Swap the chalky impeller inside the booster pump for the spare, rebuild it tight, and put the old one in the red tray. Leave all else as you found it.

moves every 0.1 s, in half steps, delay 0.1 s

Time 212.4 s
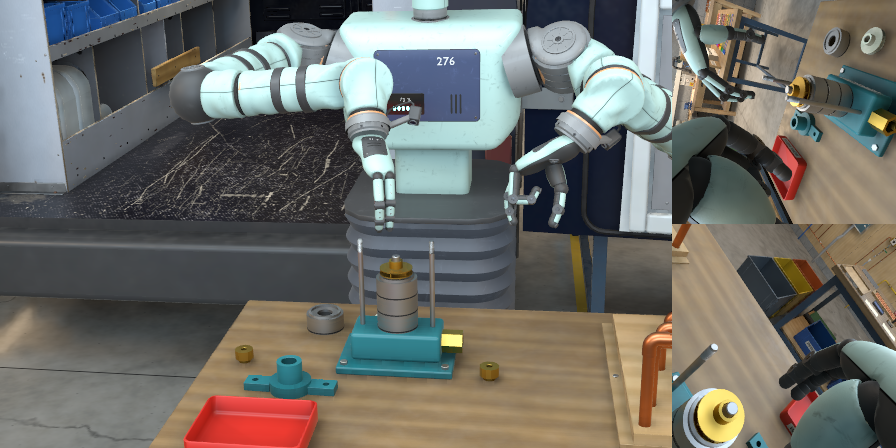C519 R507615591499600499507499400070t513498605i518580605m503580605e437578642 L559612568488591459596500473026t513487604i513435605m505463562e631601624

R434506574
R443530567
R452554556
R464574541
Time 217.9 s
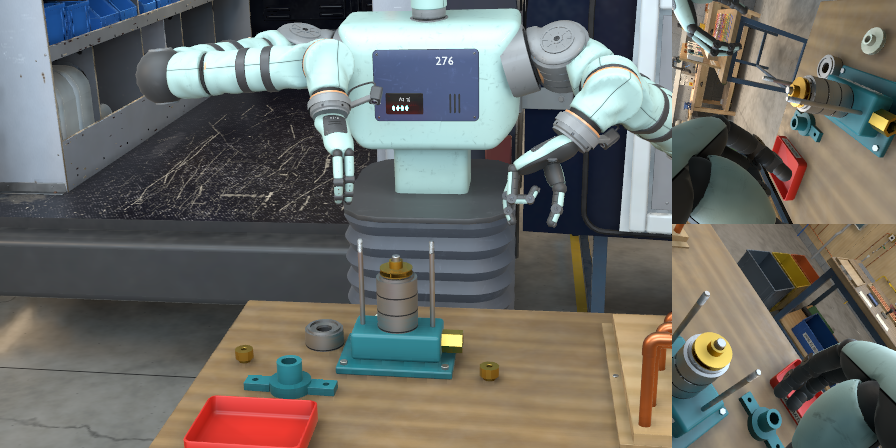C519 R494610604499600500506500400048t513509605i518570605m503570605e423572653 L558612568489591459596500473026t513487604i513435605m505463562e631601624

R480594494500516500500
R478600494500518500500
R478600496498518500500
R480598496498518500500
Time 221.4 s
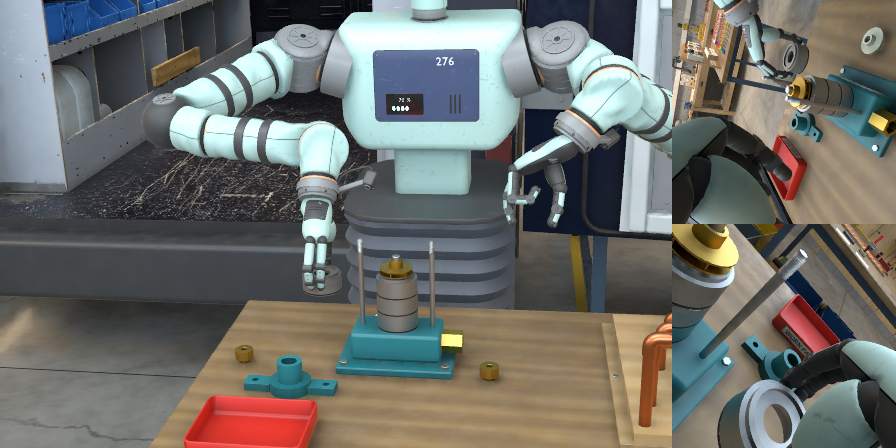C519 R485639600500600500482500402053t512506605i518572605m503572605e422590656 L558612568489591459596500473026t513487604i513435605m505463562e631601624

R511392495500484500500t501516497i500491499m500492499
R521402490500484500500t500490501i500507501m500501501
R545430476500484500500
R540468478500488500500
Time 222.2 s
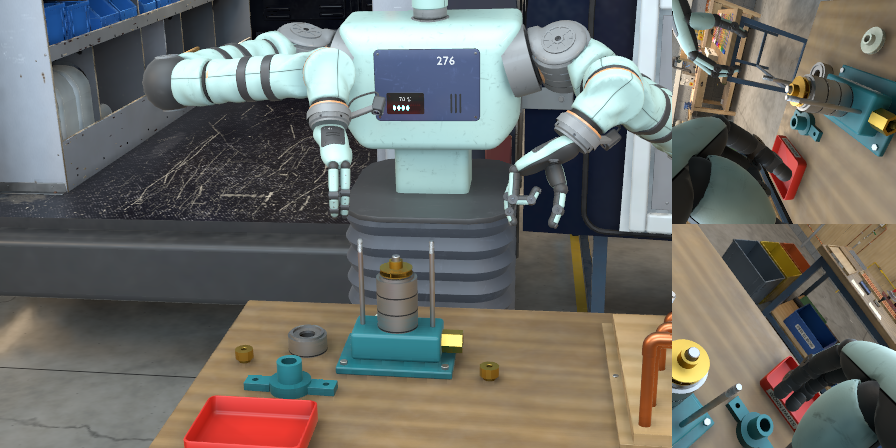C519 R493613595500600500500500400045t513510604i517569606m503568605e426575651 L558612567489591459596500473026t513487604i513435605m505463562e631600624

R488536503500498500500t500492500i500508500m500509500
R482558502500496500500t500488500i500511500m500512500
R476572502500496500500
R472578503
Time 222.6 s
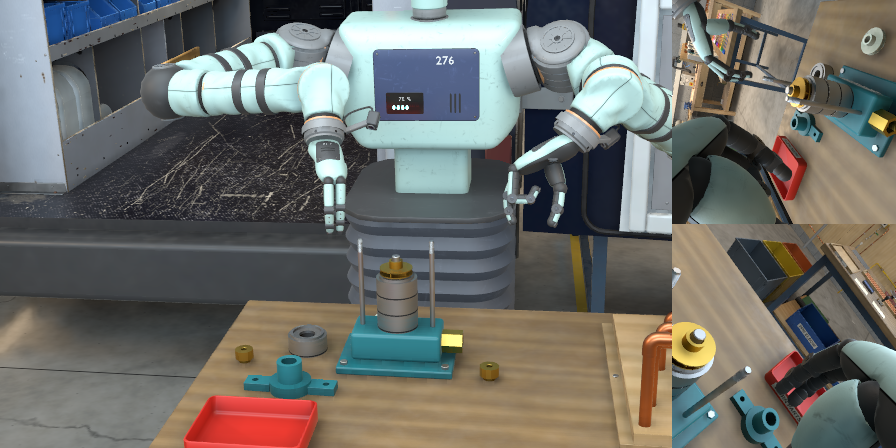C519 R491620595500600500501500400059t513504605i517576606m503576605e424580653 L558612568489591459596500473026t513487604i513435605m505463562e631601624

R471582505500496500500
R471584505
R472582503500496500500
R474578503
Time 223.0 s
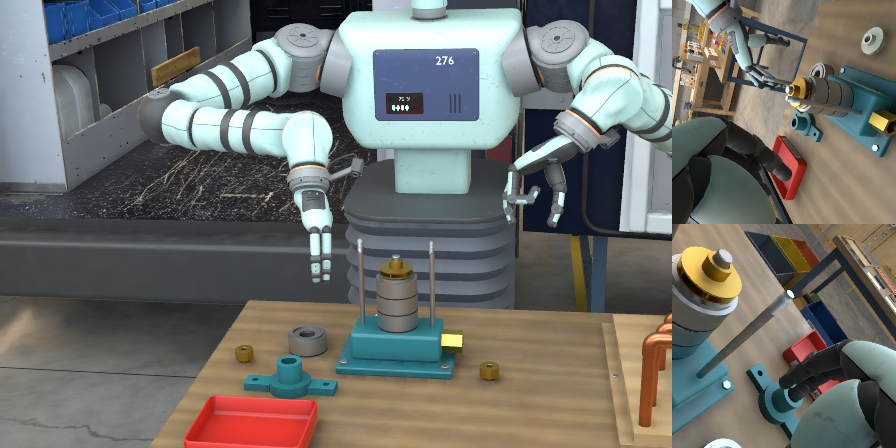C519 R484639595500600500504500400070t513498604i517580606m503580605e420592659 L558612568489591459596500473026t513487604i513435605m505463562e631600624

R476572504498496500500
R482558502
R486540503
R492520503500500500500
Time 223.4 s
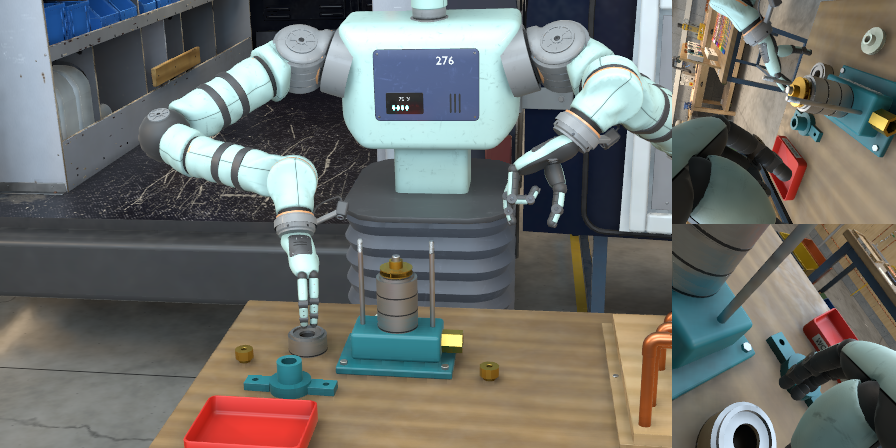C519 R479657595500600500507500400070t513498604i517580606m503581605e419602665 L558612568489591459596500473026t513487604i513435605m505463562e631600624

hold
hold
hold
R502512500
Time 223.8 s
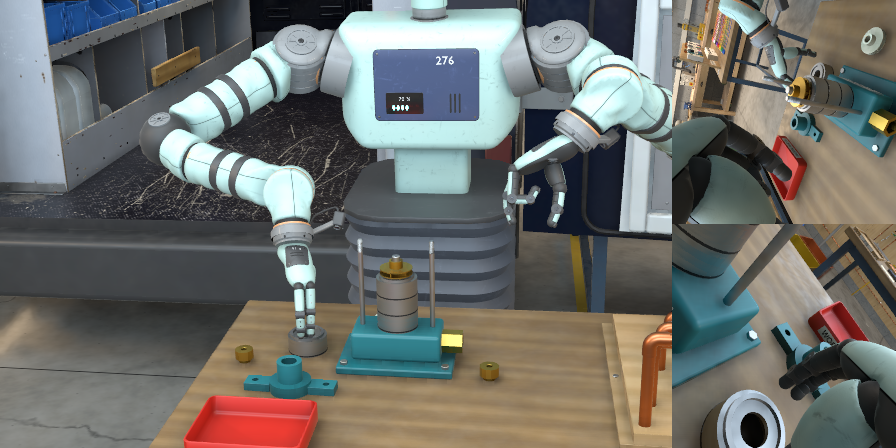C519 R478658595500600500507500400070t513498604i517580606m503581605e419602665 L558612568489591459596500473026t513487604i513435605m505463562e631600624

R504526500
R502530502
R500526502
R500514502
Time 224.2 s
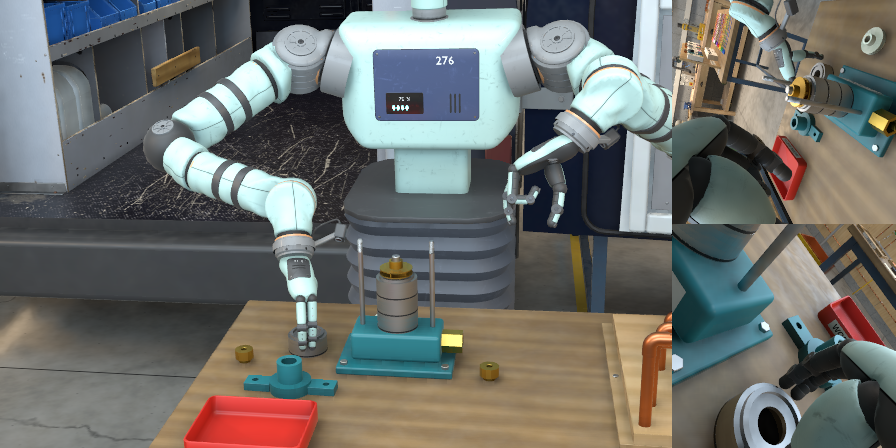C519 R478664595500600500507500400070t513498604i517580606m503581605e420605666 L558612568489591459596500473026t513487604i513435605m505463562e631600624

hold
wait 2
Rt500506500i500496500m500495500
Rt500511500i500490500m500489500
Rt500512500i500489500m500488500
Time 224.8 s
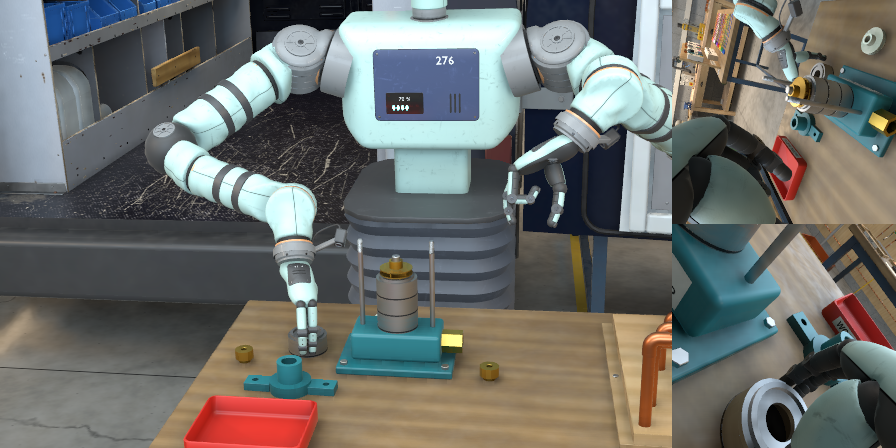C519 R478666595500600500507500400068t513499605i517579606m503580605e421606666 L558612568489591459596500473026t513487604i513435605m505463562e631600624

Rt500511500i500490500m500490500
Rt500504500i500499500m500499500
Rt501516499i500492500m500496499
Rt502528496i500485498m501493498
Rt502532494i500481498m501490498
R502494502t502532494i499480497m501488498
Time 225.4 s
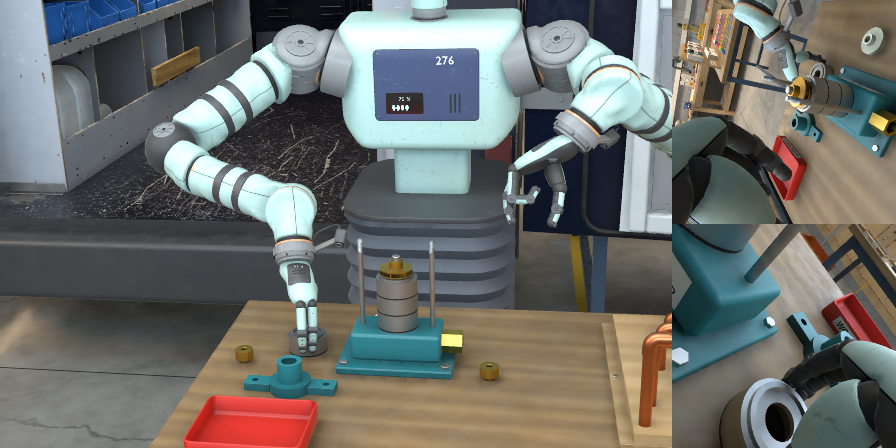C519 R478666595500600500507500400052t513507605i518572606m503572605e421606666 L558612568489591459596500473026t513487604i513435605m505463562e631600624

R502478502i499479497m500488498
R500456502
R500434502
R502418502e489452487
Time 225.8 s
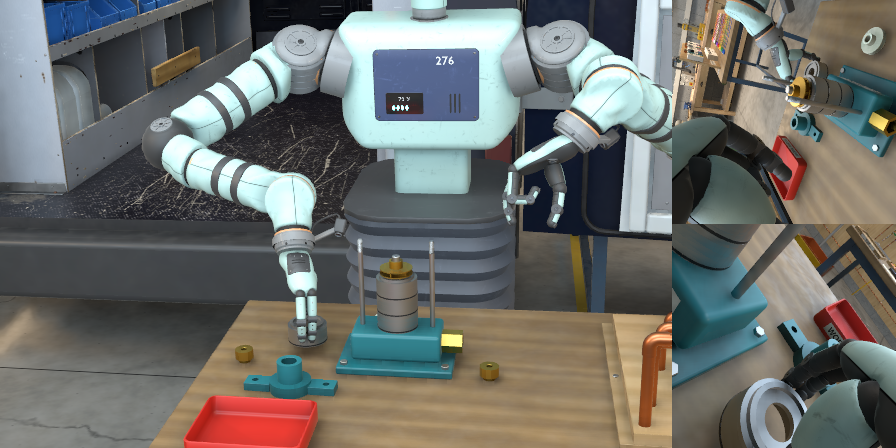C519 R478660595500600500507500400052t513507605i518572605m503571605e420604666 L558612568489591459596500473026t513487604i513435605m505463562e631600624

R504414500e491448485
R506414501e493450485
R510414499
R510414497
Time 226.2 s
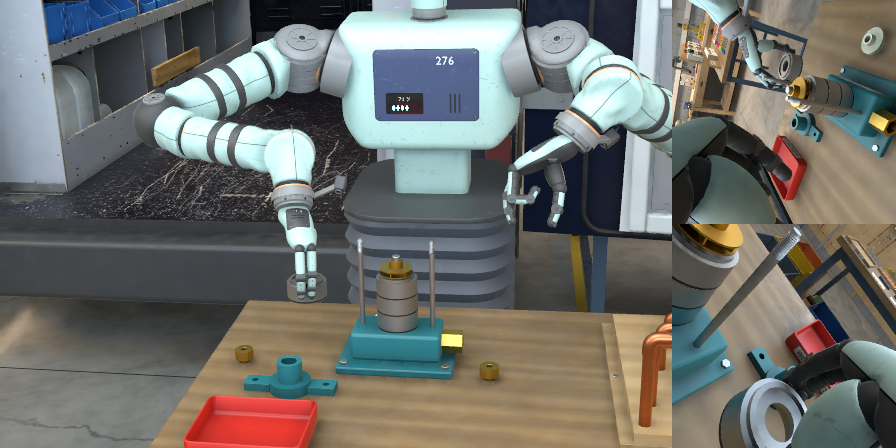C519 R480641595500600500507500400052t513507605i518572605m503571605e417593663 L558612568489591459596500473026t513487604i513435605m505463562e631601624

R512414497
R512414499
R516416498
R525420494
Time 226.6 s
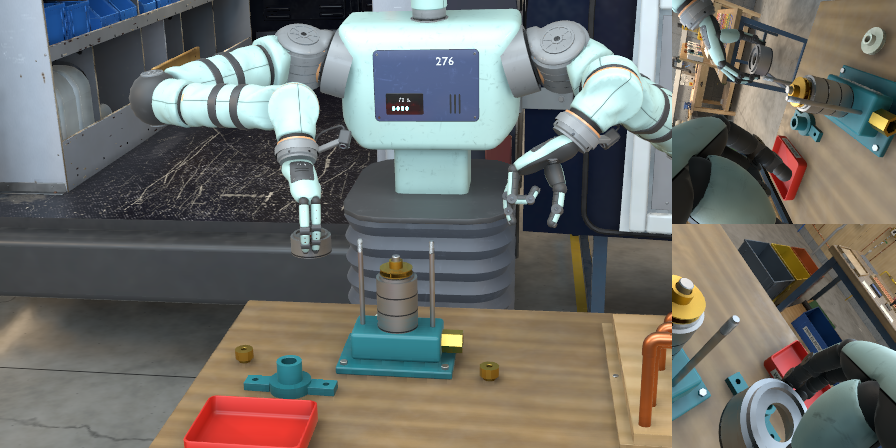C519 R482623594500600500507500400052t513507605i518572605m503571605e418583660 L558612568489591459596500473026t513487604i513435605m505463562e631601624

R541436488
R560454482
R573474477
R577490475
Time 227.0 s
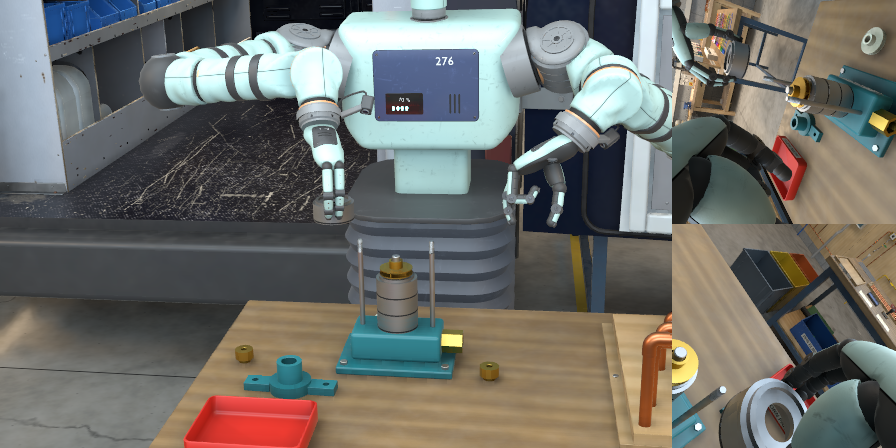C519 R493611591500600500507500400052t513507605i518572605m503571605e424574652 L558612568489591459596500473026t513487604i513435605m505463562e631601624

R579498478
R574504479
R554528485
R533554491
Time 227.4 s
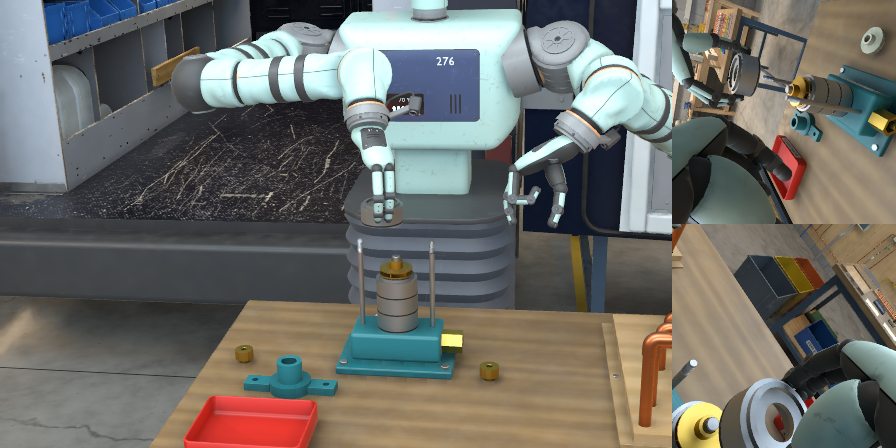C519 R510612585500600500507500400052t513507605i518572605m503571605e439574641 L558612568489591459596500473026t513487604i513435605m505463562e631601624

R514568497
R502566500
R498538502
hold
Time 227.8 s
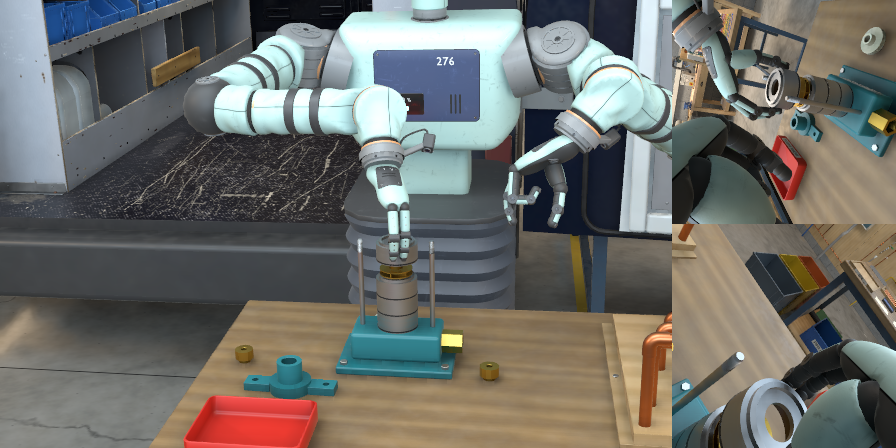C519 R513627584500600500507500400052t513507605i518572605m503571605e443583639 L558612568489591459596500473026t513487604i513435605m505463562e631601624

hold
hold
hold
R498496504
hold
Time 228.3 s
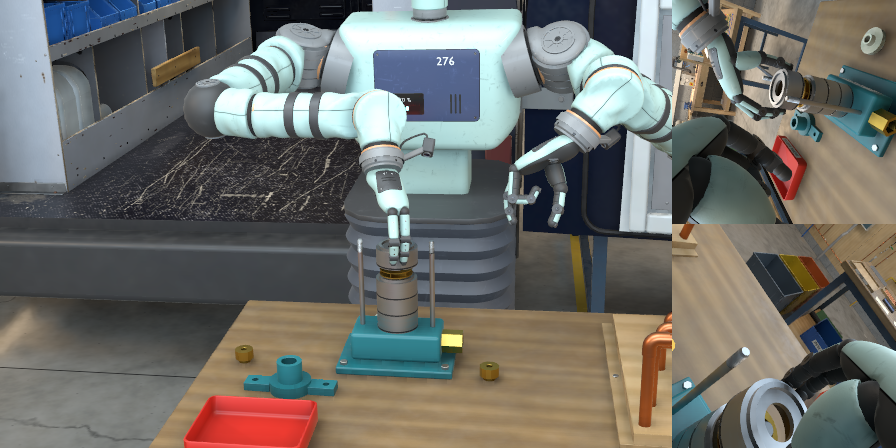C519 R513627584500600500507500400052t513507605i518572605m503571605e443584639 L558612568489591459596500473026t513487604i513435605m505463562e631601624

hold
R498496504
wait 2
R498508502
R500518504
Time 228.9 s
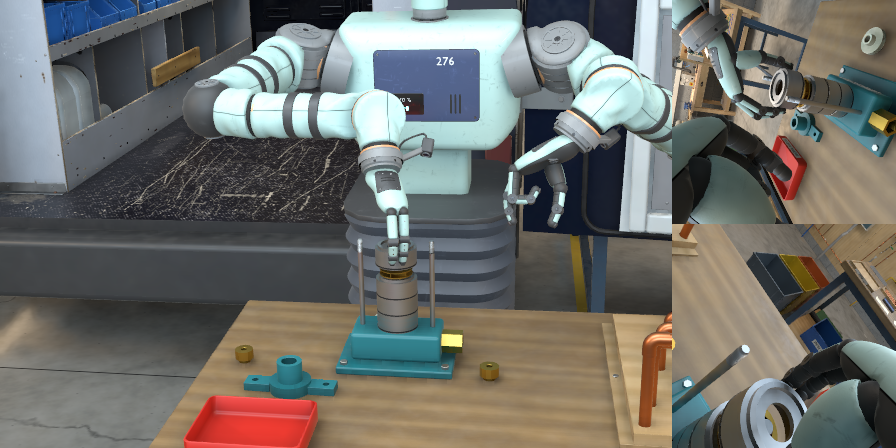C519 R513627584500600500507500400052t513507605i518572605m503571605e443584639 L558612568489591459596500473026t513487604i513435605m505463562e631601624

R500516504t501532493i499480497m501489498
R500512504
R500508504
R500504502
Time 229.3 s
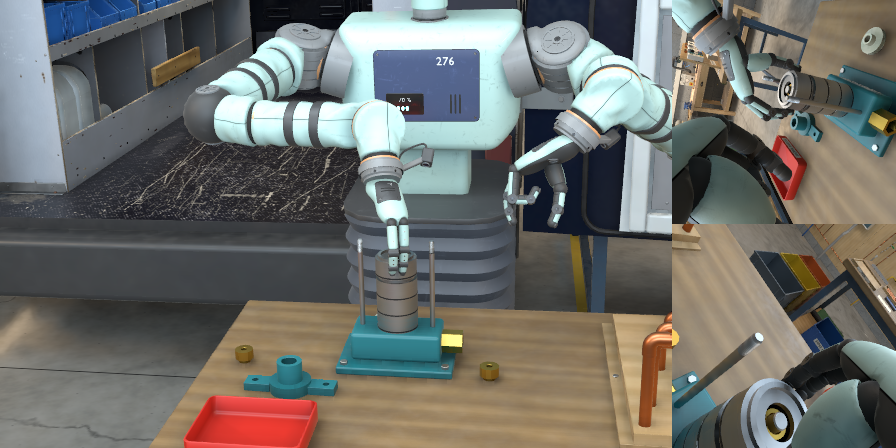C519 R513632584500600500507500400052t513507605i517572605m503571605e443587640 L558612568489591459596500473026t513487604i513435605m505463562e631601624

hold
hold
R498498504
Rt501524497i500485499m501491499
Rt500508500i500495500m500497500
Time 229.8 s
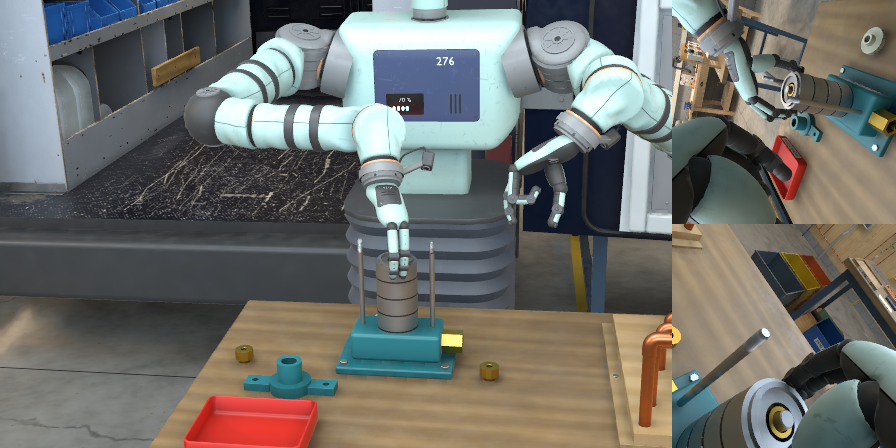C519 R513632584500600500507500400052t512507605i518572605m503572605e443587640 L558612568489591459596500473026t513487604i513435605m505463562e631601624

Rt500499500i500501500m500501500
Rt500499500m500501500
R500494502t500499500i500502500m500502500
R500468502t500498500i500502500m500502500
R496440502t500494500i500505500m500505500
R486422499t500493500i500506500m500505500
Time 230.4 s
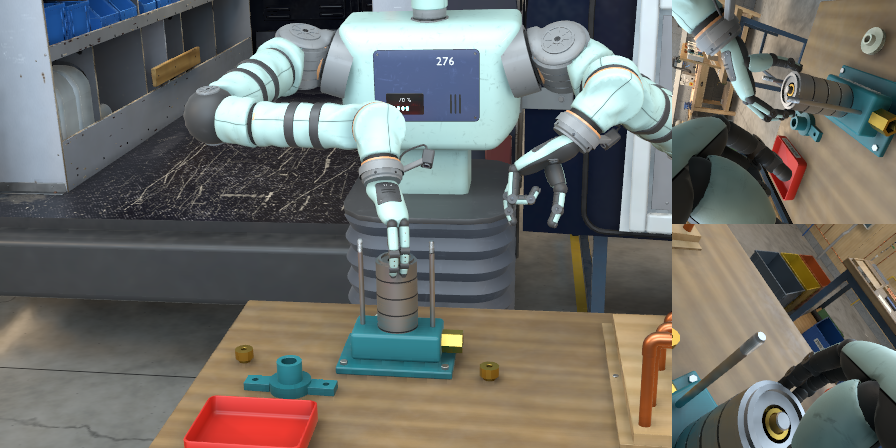C519 R513630584500600500507500400058t512504605i518575605m503574605e443586640 L558612568489591459596500473026t513487604i513435605m505463562e631601624

R473420489t500496500i500503500
R446448475t501500500
R421482464t500502500i500499500
R410496459
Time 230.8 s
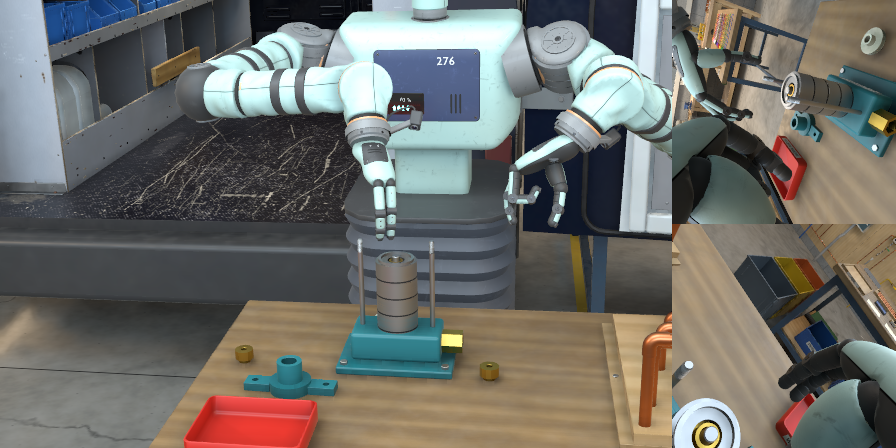C519 R506616581500600500507500400068t512498605i518579606m503579605e439577641 L559612568488591459596500473026t513487604i513435605m505463562e631601624

R408500457
R412508459
R419520462
R436548472
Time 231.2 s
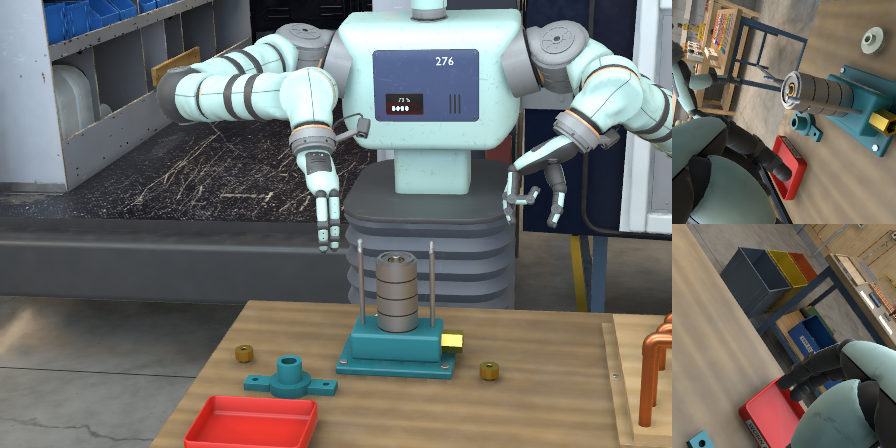C519 R484617570500600500507500400066t512500605i518579606m503579605e430581647 L558612568489591459596500473026t513487604i513435605m505463562e631601624

R456574482
R471588487
R479592492
R484592494
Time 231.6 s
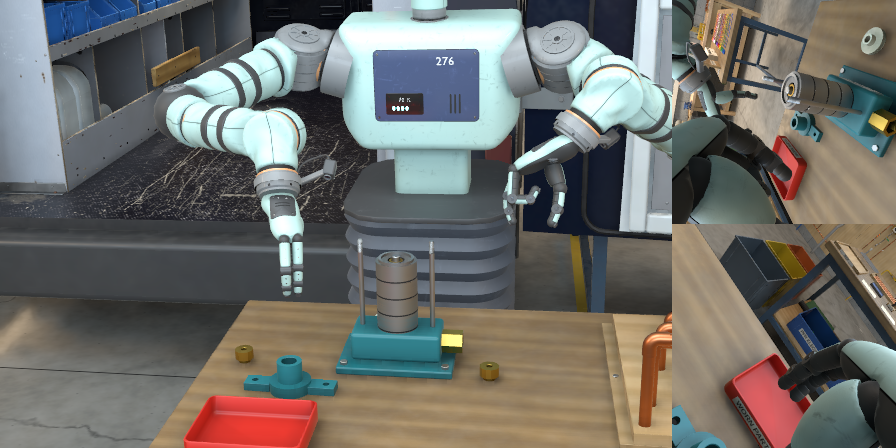C519 R475632565500600500507500400066t512500605i518579606m503579605e430588649 L558612568489591459596500473026t513487604i513435605m505463562e631601624

R488588497
R494572499
R498550502
R498524504
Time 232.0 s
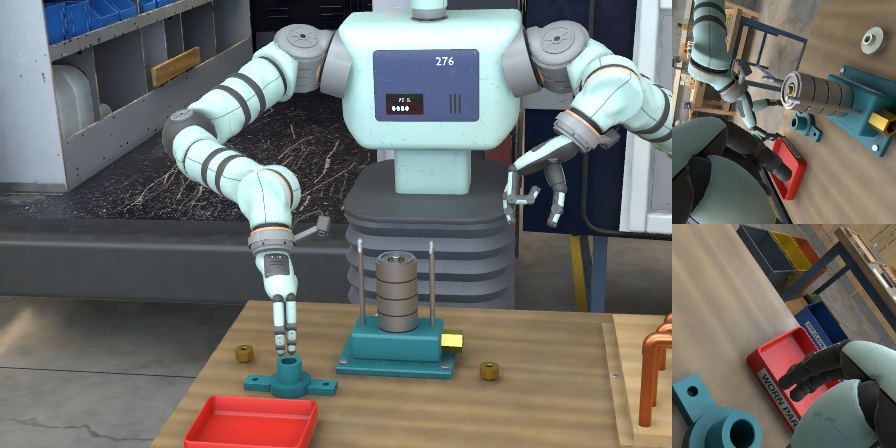C519 R473651564500600500507500400066t512500605i518579606m503579605e432599650 L558612568489591459596500473026t513487604i513435605m505463562e631601624

hold
hold
hold
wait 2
R502496502
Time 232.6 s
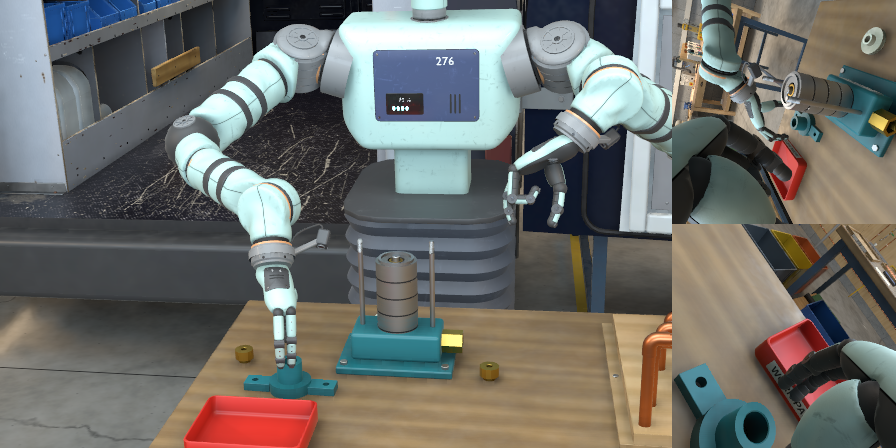C519 R472655564500600500507500400066t512500605i518579606m503579605e432601650 L558612568489591459596500473026t513487604i513435605m505463562e631601624

hold
R502496502
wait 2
R500512502500504500500t500502500i500498500m500497500
R502526500500506500500t500504500i500496500m500495500
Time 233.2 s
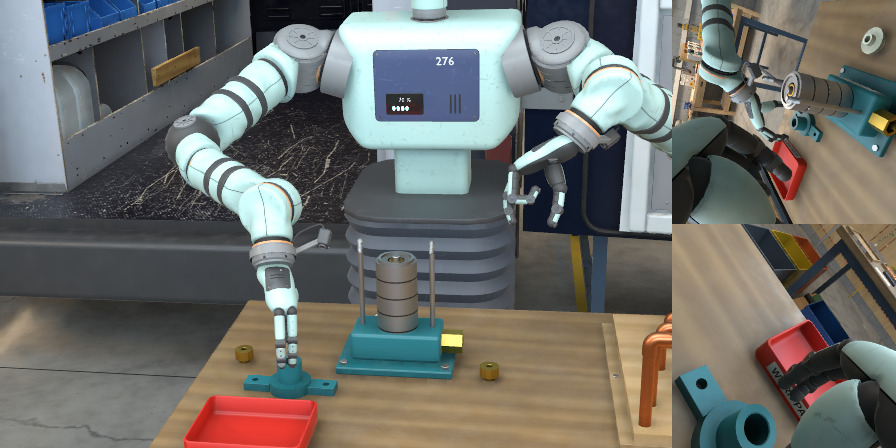C519 R473655564500600500507500400066t512500605i518579606m503579605e433601650 L558612568489591459596500473026t513487604i513435605m505463562e631601624

R502528502t500504500i500496500
R500526502t500504500i500496500m500495500
R500514502t500504500i500496500m500495500
Rt500504500i500496500
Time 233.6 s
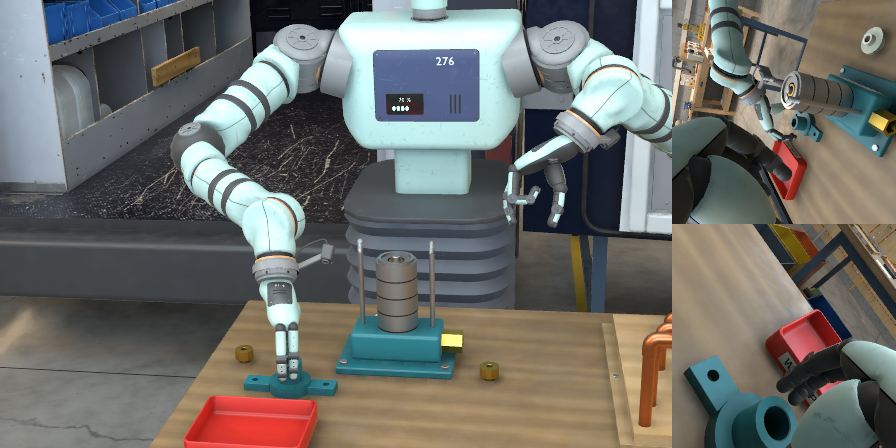C519 R473662563500600500504500400056t513504605i518574605m503573605e435604650 L558612568489591459596500473026t513487604i513435605m505463562e631601624

Rt500504500i500496500
Rt500507500i500496500m500497500
Rt500501500i500498500
R500496502500502500500t500505500i500494500m500492500
